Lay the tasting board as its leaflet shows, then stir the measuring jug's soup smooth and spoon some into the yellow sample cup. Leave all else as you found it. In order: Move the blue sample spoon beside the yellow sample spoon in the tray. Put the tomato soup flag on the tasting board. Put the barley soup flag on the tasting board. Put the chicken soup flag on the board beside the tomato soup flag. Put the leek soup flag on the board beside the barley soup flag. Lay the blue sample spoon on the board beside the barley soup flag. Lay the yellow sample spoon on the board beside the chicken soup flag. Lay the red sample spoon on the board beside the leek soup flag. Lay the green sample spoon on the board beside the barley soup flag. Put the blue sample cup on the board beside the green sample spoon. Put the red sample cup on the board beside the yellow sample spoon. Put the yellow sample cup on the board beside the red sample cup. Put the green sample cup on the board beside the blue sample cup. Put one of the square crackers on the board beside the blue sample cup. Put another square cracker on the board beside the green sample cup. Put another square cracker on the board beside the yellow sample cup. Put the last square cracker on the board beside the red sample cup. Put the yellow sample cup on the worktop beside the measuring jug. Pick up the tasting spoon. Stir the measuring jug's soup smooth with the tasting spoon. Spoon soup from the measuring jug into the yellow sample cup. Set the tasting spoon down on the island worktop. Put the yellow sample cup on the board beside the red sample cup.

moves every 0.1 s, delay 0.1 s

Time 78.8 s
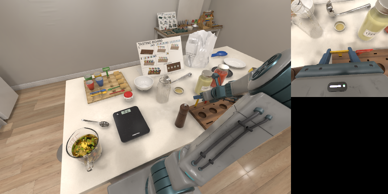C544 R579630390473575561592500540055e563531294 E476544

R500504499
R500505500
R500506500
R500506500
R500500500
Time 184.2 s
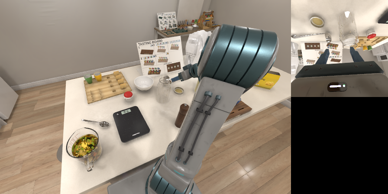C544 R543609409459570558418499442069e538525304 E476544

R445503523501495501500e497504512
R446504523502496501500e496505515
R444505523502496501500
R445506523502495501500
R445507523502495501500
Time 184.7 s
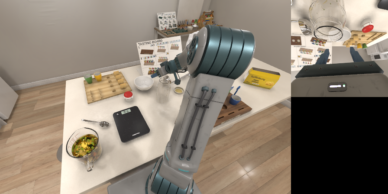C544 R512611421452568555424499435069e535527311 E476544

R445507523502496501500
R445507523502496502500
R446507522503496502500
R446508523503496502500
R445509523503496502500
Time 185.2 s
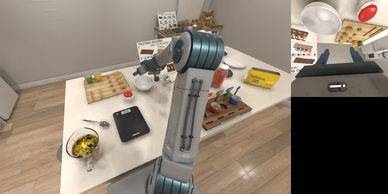C544 R482616433446565554429500429069e531533325 E476544

R445509523503496503500
R446509523503496503500
R446510523503496503500
R446510522503496504500
R446510523504496504500
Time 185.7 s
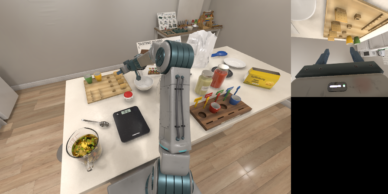C544 R452621445439559552435500424069e521544342 E476544

R446510523504496504500
R446512523504496505500
R446512523505496506500
R448512523505497506500
R448513523505497506500
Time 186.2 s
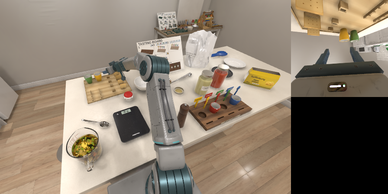C544 R422627457430550551441499419069e508563356 E476544

R450514522504498505500
R456515520503499503500
R465514515503499502500
R476512511
R487507508
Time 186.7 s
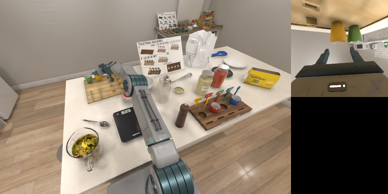C544 R399635467425543551444500417069e488588363 E476544

R495502503
hold
R501499500
hold
R500501500
R501504501
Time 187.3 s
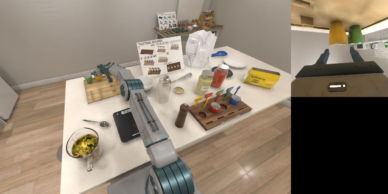C544 R397636468425542551444500417069e484594363 E476544

R502507501
R502510501499500500500
R501513501
R500515501
R500513500
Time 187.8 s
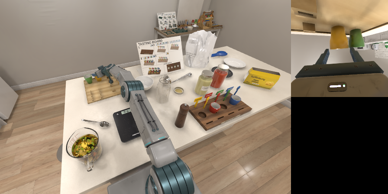C544 R397641468425543551444499417069e484597364 E476544

R501510500
R501507500
R500503500
R500500500500500500460
R500499500500500500460
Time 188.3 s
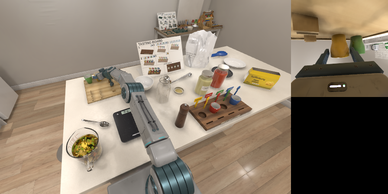C544 R397646468425542551444499417069e484600364 E476544

R500500500500500500490
R500500499500500500490
R500497499500500500490
R502491499
R507482498
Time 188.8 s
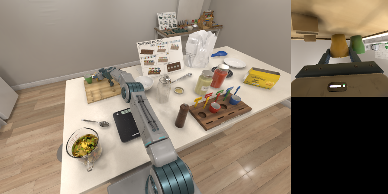C544 R397645468425542551444499417058e484600364 E476544

R514474496
R524469493
R535467489500501500500
R543468485500502500500
R548471482500502500500e553456491
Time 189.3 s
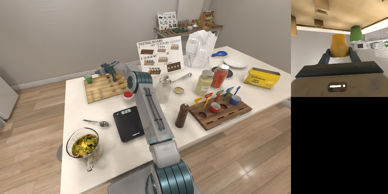C544 R407632465426542552443500418058e495581363 E476544

R551475481500502500500
R553478480
R553480479499502500500
R553481478499502500500
R553482477500502500500
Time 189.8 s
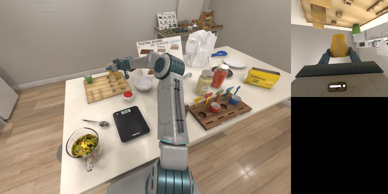C544 R435618455428542555439500420058e524561356 E476544

R554484477500502501500
R554485477500502501500
R554486477500502500500
R554486476499502500500e533480465
R554487475499502501500e529481463
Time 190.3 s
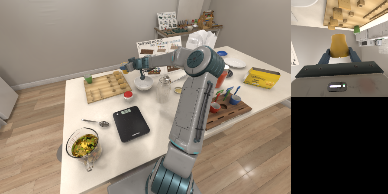C544 R464609442430542558436501423058e548549340 E476544

R555488475500502501500e524482461
R554489475500502500500e518482460
R553490474500502500500
R553491473500502501500
R555492473500502501500
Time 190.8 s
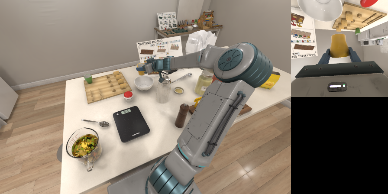C544 R493603428433542561433501426058e561539319 E476544

R554492473500502500500
R554494472499503500500
R554495471
R554496471500502501500e502494471
R553498471500502501500e504496473
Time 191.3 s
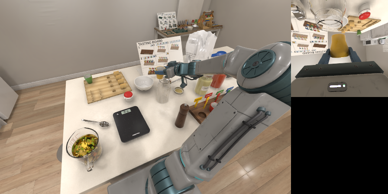C544 R522600413436543564429500429058e561531299 E476544

R553501470500502500500
R553503470500502500500
R553506469500502500500
R552510469500502500500
R551514469500503501500e518508483
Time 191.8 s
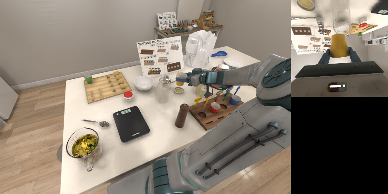C544 R550601397439543566427500432058e563530287 E476544

R549519469500503501500e523512483
R546526470500502500500e526515485
R541533473500502500500
R534539477500502500500
R527545481500502500500
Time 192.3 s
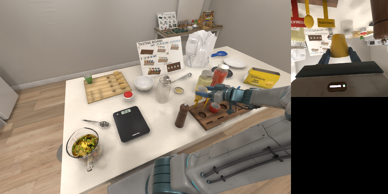C544 R575613381441542569424500436058e575537278 E476544

R520546486
R513542491499501500500e527526497
R507534495
R503524497
R501515498
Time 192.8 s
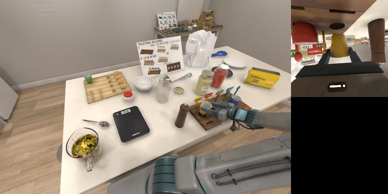C544 R585636374443542571422499437058e590550276 E476544

hold
hold
hold
hold
hold
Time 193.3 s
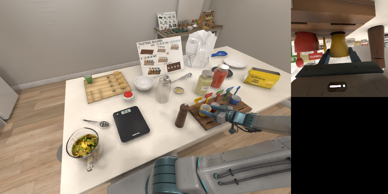C544 R586639374443542570422499437058e592552276 E476544

R500500501
R500501501
R500503501
R500505500
R500505500
R499505500
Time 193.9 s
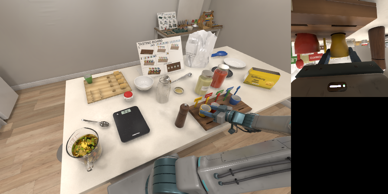C544 R586641374443542571422500437058e593553277 E476544

R499505500
R500505500
R500505500
R500505500
R500505500
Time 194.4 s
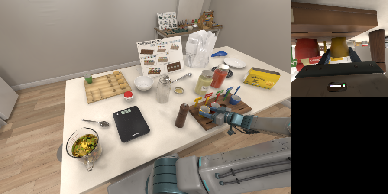C544 R586644374443542571422499437058e595555277 E476544

R500505500
hold
hold
R500501500500500500511
hold
